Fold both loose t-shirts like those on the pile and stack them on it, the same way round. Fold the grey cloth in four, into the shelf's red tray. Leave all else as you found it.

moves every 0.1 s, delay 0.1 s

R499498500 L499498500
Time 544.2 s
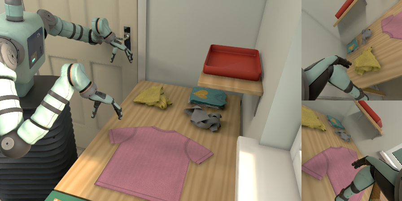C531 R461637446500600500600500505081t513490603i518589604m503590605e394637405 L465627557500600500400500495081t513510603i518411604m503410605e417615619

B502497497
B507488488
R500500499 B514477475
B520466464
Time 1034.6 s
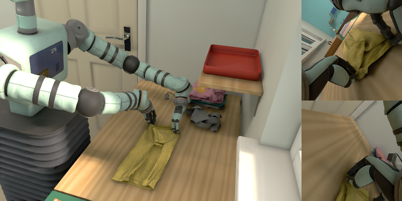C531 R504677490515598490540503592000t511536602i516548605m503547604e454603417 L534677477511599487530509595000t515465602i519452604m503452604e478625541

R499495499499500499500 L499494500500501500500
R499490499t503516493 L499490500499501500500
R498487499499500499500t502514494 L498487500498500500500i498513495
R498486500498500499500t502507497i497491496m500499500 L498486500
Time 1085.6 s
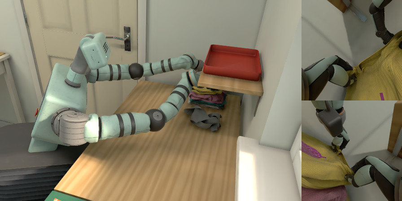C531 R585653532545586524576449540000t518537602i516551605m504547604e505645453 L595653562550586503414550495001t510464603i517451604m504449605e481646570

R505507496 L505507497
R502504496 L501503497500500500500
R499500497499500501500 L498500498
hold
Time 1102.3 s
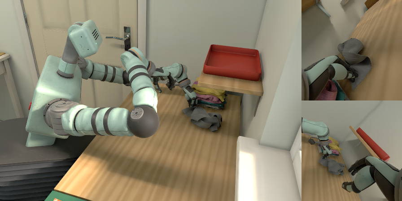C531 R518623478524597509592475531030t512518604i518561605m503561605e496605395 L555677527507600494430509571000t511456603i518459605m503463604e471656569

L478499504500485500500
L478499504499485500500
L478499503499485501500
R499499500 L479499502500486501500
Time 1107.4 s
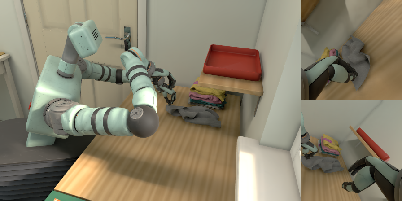C531 R518623478524597508592475531030t512518604i518561605m503561605e496605395 L528674530506600499404506527000t512457602i519456605m503459604e457663586

L500498500501517501500t500516502i501492501m499491502
L501497500501516501500t500508501i500497500m500496500
L501497500501516501500t500510501i499492500m500492500
L500498500501516501500t500503500i499498500m501497500
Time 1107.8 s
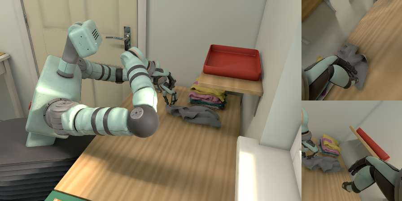C531 R518623478524597508592475531030t512518604i518561605m503561605e496605395 L529673530505600498414505551007t512471604i519450606m503451605e457662587

L500498500500516501500t500507500i499494500m501493500
L500498500500517501500t501502501i499499500m501498500
L501498500501516501500t501507501i499493500m500493500e507500492
L501498500501515501500
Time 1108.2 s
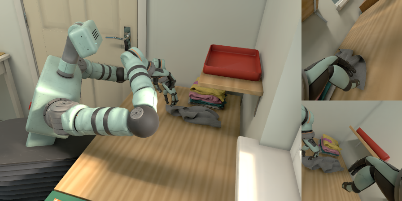C531 R518623478524597508592475531030t512518604i518561605m503561605e496605395 L529673530503600498430503571019t512477604i518445606m504445605e458660586

L500501500500509500500m500495500
L499504500500503500500
L498506500
L499506500
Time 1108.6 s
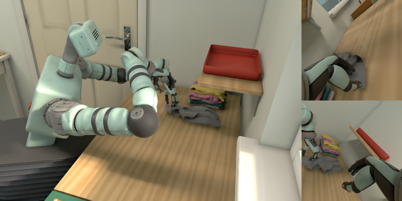C531 R518623478524597508592475531030t512518604i518561605m503561605e496605395 L530674530502600498441502581029t513481605i518440606m504440605e460661584

L499506500
L499505499
L499503499
hold
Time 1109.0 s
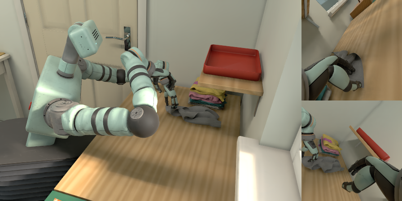C531 R518623478524597508592475531030t512518604i518561605m503561605e496605395 L530677530502600498441502581030t513482605i518439606m504439605e459662584

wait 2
Lt501498500i500502500m500502500
hold
Lt501496499i500503499m500501499
Lt501491498i500506498m500502499
L499501500t501486497i500508498m500503499
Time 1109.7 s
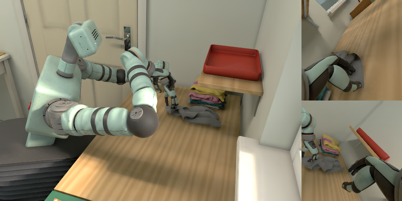C531 R517623478524597508592475531030t512518604i518561605m503561605e496605395 L530677530501600499441502581028t512482605i518441606m504441605e459662584

Lt502482496i500510498m500505499
Lt501486496i500508498
Lt501493498i500504499
Lt500501501i500500501
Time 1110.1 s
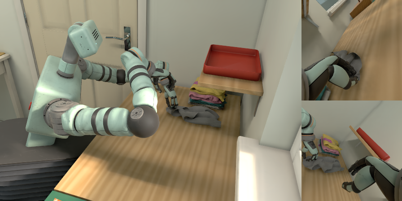C531 R518623478524597508592475531030t512518604i518561605m503561605e496605395 L530678530501600498441502581004t514465601i518451603m504445604e459663584

Lt500503502i500499501m500500501
Lt499505502i500498501
Lt499509503i500494502
Lt499508502m500500501
Lt499505502i500497501m500501501
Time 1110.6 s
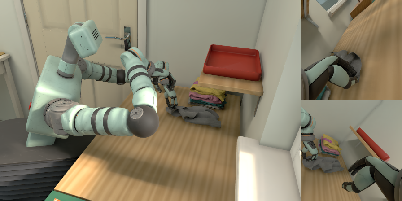C531 R518623478524597508592475531030t512518604i518561605m503561605e496605395 L530678530502600498441502581008t513469603i518450604m504446604e459663584

Lt500500501i500501500m500499500
Lt500495499i500504499m500501499
Lt501491498i500506498m500502499
Lt501491497i500506498m500503499
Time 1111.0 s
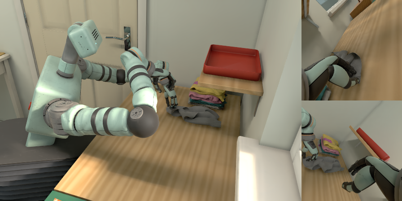C531 R517623478524597508592475531030t512518604i518561605m503561605e496605395 L529677530502600498441502581009t513470604i517450605m504446604e459662584

Lt501489496i500507498m500504499
Lt501490496i500507498m500504499
Lt501489495i499508497
Lt501488495i499508497m500503499
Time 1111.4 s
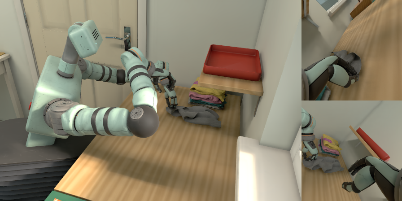C531 R518623478524597508592475531030t512518604i518561605m503561605e496605395 L530678530501600498441502581001t513465602i518453604m504450603e459662584

Li499509497
hold
Lt502487495m500501500
hold
Li500510496m500502500
hold
Lt501486494
Lt501486494
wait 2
R499498495 L497495499500499499500t501485494i499511496m500502500
R499498491499500501500 L496490499499499499500m500502499
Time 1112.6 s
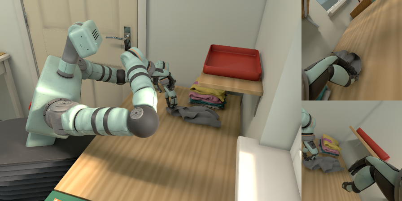C531 R518623478524597508592475531030t512518604i518561605m503561605e496605395 L530677530502600498441502581000t514464603i518453604m504453603e459662584

R499498489499500502500 L496486498499499499500i498512495
R499498489 L495486498499498499500t502486493m500503499
R499498489499501501500 L495487499i498513495
R500499490499501502500 L495486498498498499500
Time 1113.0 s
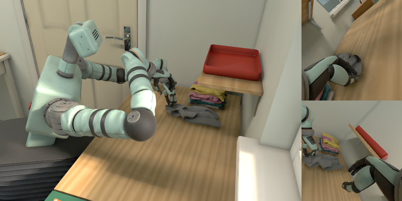C531 R518623473522597508592477531030t512518604i518561605m503561605e494605390 L528673529503600497439504579000t512463603i517453605m504454603e458661585

R500501489 L492481494498495498500
R500503487499501501500 L488476491498491498500
R500503486499501501500 L486473489498489498500t503485494
R500504486500501501500 L486473489498489499500e504491502
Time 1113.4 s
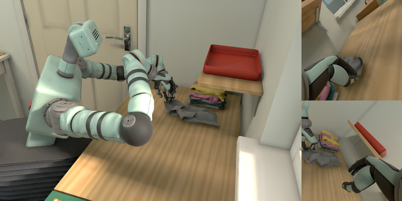C531 R518624468520598506593479530030t512518604i518561605m503561605e491606386 L525665527506600495433508574000t511464603i517453605m504454603e458658588

R501504486500501501500 L486474489498490499500
R501504487500501501500 L487474489498490498500t503484493
R500504487499501501500 L486473489498490498500m500503499
R500504487499502501500 L486473489498490498500i500514495
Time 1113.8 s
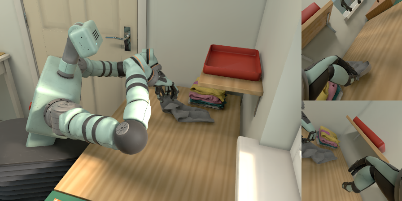C531 R519626462518598506594481529030t512518604i518561605m503561605e487607380 L519654522510599493422512561000t511463603i517453605m504454604e460652589

R501504488 L488472491498489498500
R501505489500501501500 L490469493499489499500t503484493
R501506489500501502500 L490468493499489499500t503484493i497513494m500504498
R501506489 L491468494499489499500e508470495
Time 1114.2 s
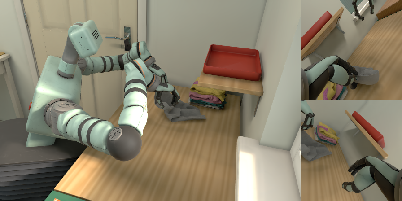C531 R520629456517598505595482527030t512518604i518561605m503561605e484609375 L514642517514599493413515547000t512462603i520455605m503454604e463640590

R501505489499501501500 L491468494499489500500e508469493
R501505489 L490468494499489499500e506466493
R501505489500501501500 L490468494500489499500e504464493
R501504491500502501500 L491470494500490499500e503466491
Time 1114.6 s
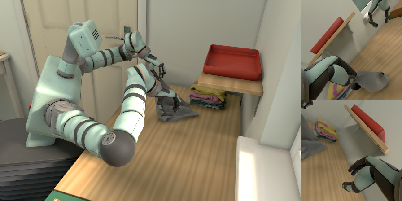C531 R521633451515599504595484526030t512518604i518561605m503561605e480610371 L511628515516599495407517531000t509462602i516454605m503454604e466624588

R500502494 L494481496499494499500
L498493500
hold
L499499501
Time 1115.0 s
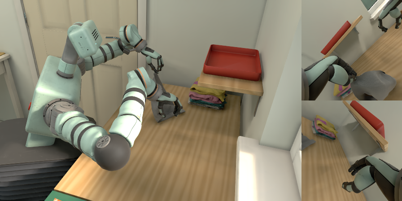C531 R521634448514599504596485524030t512518604i518561605m503561605e477610369 L509620513518598496404518522000t509462602i515454605m503454604e467614586

hold
hold
R499498501
L498499501
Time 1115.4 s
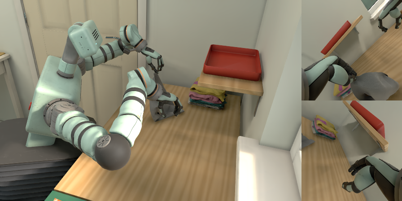C531 R521634448514599504596485524030t512518604i518561605m503561605e477610369 L509620513518598496404518522000t509462602i515454605m503454604e467614586

hold
hold
hold
R498496500 L498496500e498496500
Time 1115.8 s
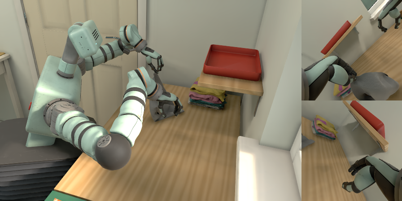C531 R522634448514599504596485524030t512518604i518561605m503561605e478610369 L509620513518598496404518522000t509462602i515454605m503454604e466614586

R497490500e500494501 L497490500e492482503
R497482500500500499500e498487501 L496482500500499499500e486471504
R497476500e496480502 L496476500e484467503
R496472501e496476502 L496472500500500499500e484465501
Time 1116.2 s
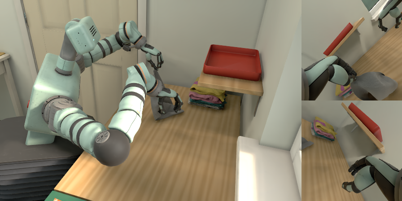C531 R521628448515599504596485524030t512518604i518561605m503561605e477607369 L508614513519598496404519521000t509462602i515454605m503454604e463606587

R498476501e497480503 L498476500e487471500
R500479501e497482502 L500479501e489476500
R500480500e496482502 L501480501e491478498
R499481500500500499500e496482501 L500481500e491479498
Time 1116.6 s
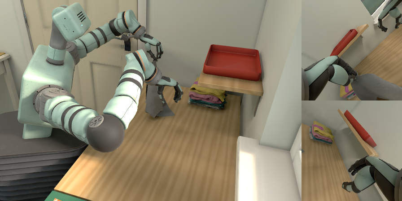C531 R521618448515599504596485524030t512518604i518561605m503561605e474596370 L508604513519598496404519521000t509462602i515454605m503454604e456591587

R499479500e496480502 L498479500e491477498
R499481500e497481502 L498481501e492480498
R499483501e497483502 L499482501e493481498
R500483501e498484503 L500483501e493482498
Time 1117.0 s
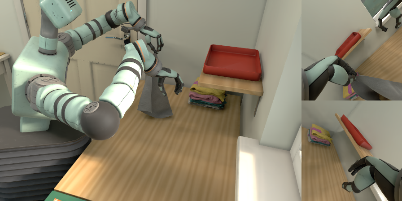C531 R521610448516599504596484524030t512518604i518561605m503561605e472587370 L507595513519598496404519521000t509462602i515454605m503454604e452581586

R500481501e498483503 L500482501e493481498
R499480501500500500500e497481503 L499481500e493479497
R498480500e497481503 L499480500e493478497
R499480500e497481503 L500480500500500500500e494478496
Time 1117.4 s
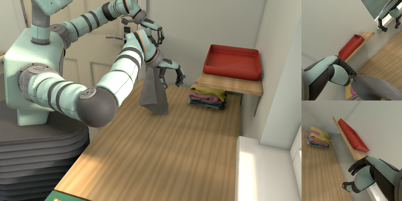C531 R521602448515599504596484524030t512518604i518561605m503561605e470578371 L508588513519598496404519521000t509462602i515454605m503454604e448571586

R500483500500500501500e498483503 L500483500500500501500e494481497
R501488501e498484503 L501488501e494483498
R501494501 L501494501e496490500
L500499501
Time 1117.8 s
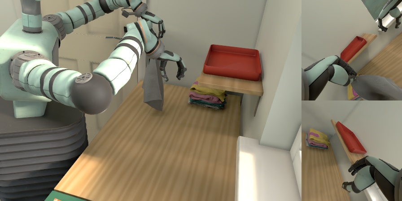C531 R521595449514599504596485524030t512518604i518561605m503561605e468570372 L509581513518598496404518522000t509462602i515454605m503454604e445561584

hold
hold
L498496500
hold
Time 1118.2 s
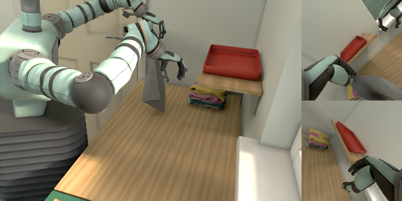C531 R522596449514599504596485524030t512518604i518561605m503561605e468569372 L509582513518598496404518521000t509462602i515454605m503454604e445561585

L497497500500500500500
R498498501
hold
hold
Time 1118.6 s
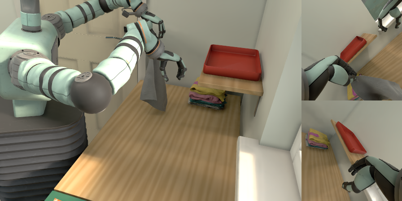C531 R521596449514599504596485524030t512518604i518561605m503561605e468569372 L509582513518598496404518521000t509462602i515454605m503454604e445560584

R499498500
hold
hold
hold
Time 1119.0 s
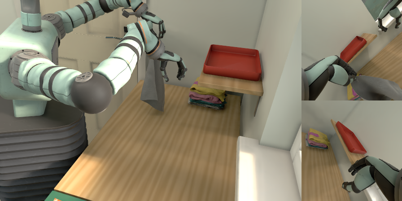C531 R522596449514599504596485524030t512518604i518561605m503561605e468569372 L509582513517598496404518521000t509462602i515454605m503454604e445560584

hold
hold
hold
hold
